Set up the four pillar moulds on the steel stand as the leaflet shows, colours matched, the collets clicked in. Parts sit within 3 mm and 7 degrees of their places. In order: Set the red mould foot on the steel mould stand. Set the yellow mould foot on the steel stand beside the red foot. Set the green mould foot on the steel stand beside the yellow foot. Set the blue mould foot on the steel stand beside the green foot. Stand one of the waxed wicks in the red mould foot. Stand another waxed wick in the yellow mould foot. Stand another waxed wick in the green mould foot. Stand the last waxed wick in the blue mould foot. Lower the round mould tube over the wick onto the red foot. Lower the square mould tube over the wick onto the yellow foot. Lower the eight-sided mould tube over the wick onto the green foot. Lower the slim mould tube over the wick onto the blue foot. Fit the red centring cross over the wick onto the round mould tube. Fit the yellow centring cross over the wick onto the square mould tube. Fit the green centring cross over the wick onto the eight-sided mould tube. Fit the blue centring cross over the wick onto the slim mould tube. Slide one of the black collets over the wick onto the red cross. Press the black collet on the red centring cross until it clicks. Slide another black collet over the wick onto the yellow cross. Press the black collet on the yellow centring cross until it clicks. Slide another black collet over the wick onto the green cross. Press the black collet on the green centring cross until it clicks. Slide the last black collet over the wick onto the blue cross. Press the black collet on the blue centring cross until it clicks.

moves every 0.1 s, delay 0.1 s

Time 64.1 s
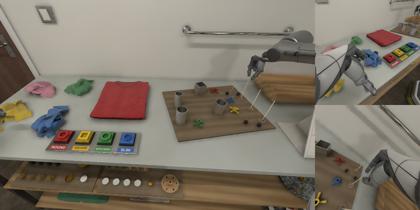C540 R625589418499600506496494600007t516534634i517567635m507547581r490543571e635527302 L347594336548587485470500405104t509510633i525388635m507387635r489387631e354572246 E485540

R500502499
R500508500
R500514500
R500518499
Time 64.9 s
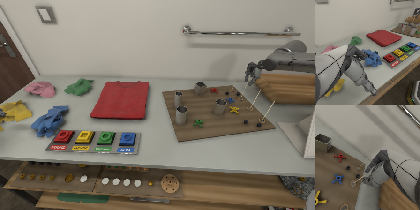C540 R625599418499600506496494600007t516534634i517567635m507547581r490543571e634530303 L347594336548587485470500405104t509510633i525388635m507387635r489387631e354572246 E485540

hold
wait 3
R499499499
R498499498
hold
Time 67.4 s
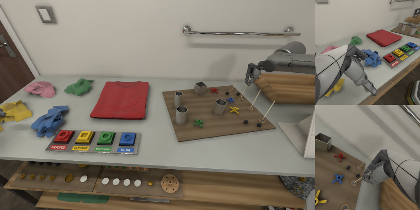C540 R625599418499600506496494600000t517541634i518558636m507547581r490543571e634530304 L347594336548587485470500405104t509510633i525388635m507387635r489387631e354572246 E485540

Rt500502499i501496498m500500499r500500499
Rm500500497r500500498
Rr500500497
Ri500498500m500500497
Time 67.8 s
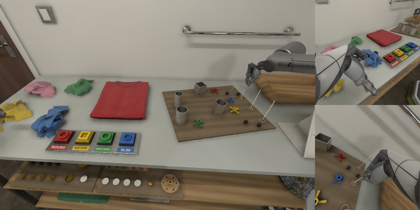C540 R625599418499600506496494600000t517540634i518556635m507547579r490543571e634530304 L347594336548587485470500404104t509510633i525388635m507387635r489387631e354572246 E485540

R500494499r500501498
R500486499
R496476498t500503499i500496499m500500499
R489467495e499488497
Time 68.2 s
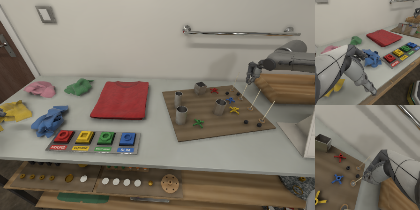C540 R625597418499600506496494600000t517541634i518557636m507547576r490544568e635530303 L347594336548587485470500405104t509510633i525388635m507387635r489387631e354572246 E485540

R479464492e499485495
R466466488
R456474485
R452481484
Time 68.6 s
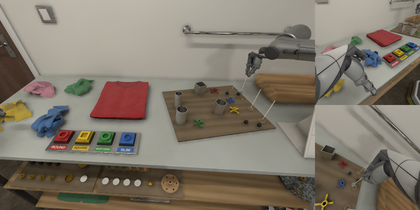C540 R616583416499600506496494600000t517540634i518556636m507547576r490544568e635524300 L347594336548587485470500405104t509510633i525388635m507387635r489387631e354572246 E485540

R449487484500500500500
R447492483
R447495483
R447497483
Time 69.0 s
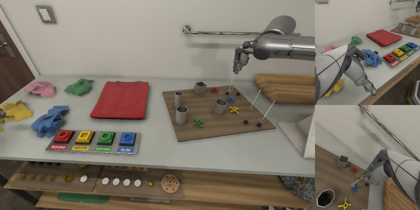C540 R594577409500600507496493600000t517540634i518556636m507547576r490544568e635522299 L347594336548587485470500405104t509510633i525388635m507387635r489387631e354572246 E485540

R448498483e489497515
R448499483
R447499483500499500500
R447500482
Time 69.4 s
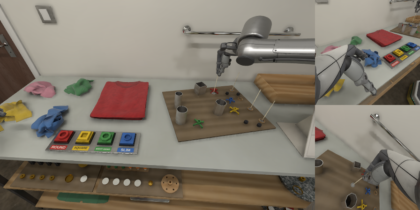C540 R571576402500600507496493600000t517540634i518556636m507547576r490544568e631522305 L347594336548587485470500405104t509510633i525388635m507387635r489387631e354572246 E485540

R448500483499499501500
R448500483499499501500e477499525
R448499483e475497525
R448498482500499500500
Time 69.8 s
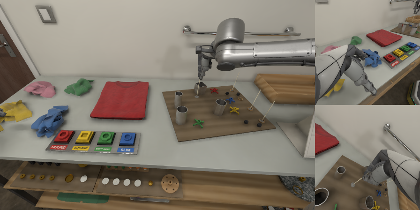C540 R548577395500600506495494600000t517540634i518556636m507547576r490544568e624522314 L347594336548587485470500405104t509510633i525388635m507387635r489387631e354572246 E485540

R448499482
R448499483
R448499483e461498527
R448499483500499500500e459497525
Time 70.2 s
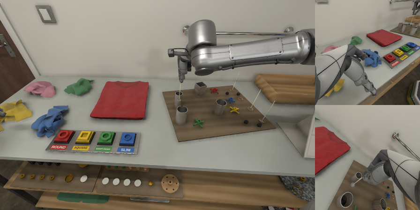C540 R526576388500600507494493600000t517540634i518556636m507547576r490544568e611522325 L347594336548587485470500405104t509510633i525388635m507387635r489387631e354572246 E485540

R448499483e457498524
R448499483e455498522
R448499483500499501500
R448499483
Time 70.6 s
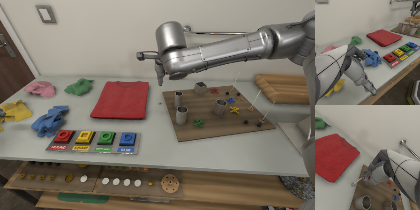C540 R503576381500600507494493600000t517540634i518556636m507547576r490544568e593520335 L347594336548587485470500405104t509510633i525388635m507387635r489387631e354572246 E485540

R449499483
R449499482e448498511
R449499482500499500500
R448498483
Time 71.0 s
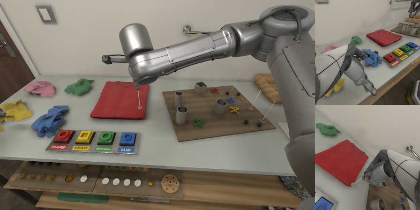C540 R480576373499600506493494600000t517540634i518556636m507547576r490544568e572520341 L347594336548587485470500405104t509510633i525388635m507387635r489387631e354572246 E485540

R448499483
R449499483e446501499
R449499483e446499495
R449498483e446501492
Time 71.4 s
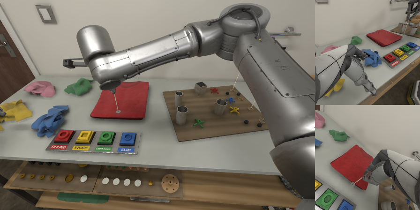C540 R457576366500600506492494600000t517540634i518556636m507547576r490544568e550519342 L347594336548587485470500405104t509510633i525388635m507387635r489387631e355572246 E485540

R449499483501499501500e446503489
R449500483
R449502483
R449504483
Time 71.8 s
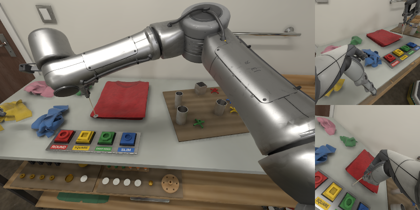C540 R434576360500600506492494599000t517540634i518556636m507547576r490544568e527519337 L347594336548587485470500405104t509510633i525388635m507387635r489387631e355572246 E485540

R450507483e448511477
R451511483500499501500e449513474
R457517485e453517474
R465523488
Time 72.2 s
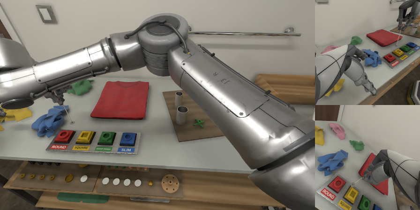C540 R412580352500600506491494599000t517540634i518556636m507547576r490544568e505524328 L347594336548587485470500405104t509510633i525388635m507387635r489387631e355572246 E485540

R478524493
R490519497
R498511499501500501500
R502505499
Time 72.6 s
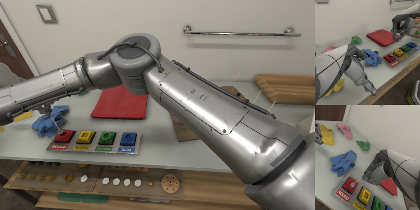C540 R401589349500600506491494599000t517540634i518556636m507547576r490544568e494531321 L348594336548587485470500405104t509510633i525388635m507387635r489387631e355572246 E485540

hold
hold
hold
hold
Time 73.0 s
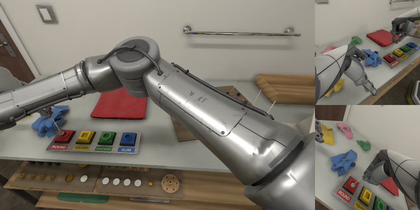C540 R401591349500600506491494599000t517540634i518556636m507547576r490544568e494532321 L347594336548587485470500405104t509510633i525388635m507387635r489387631e355572246 E485540

hold
R503498500
hold
hold
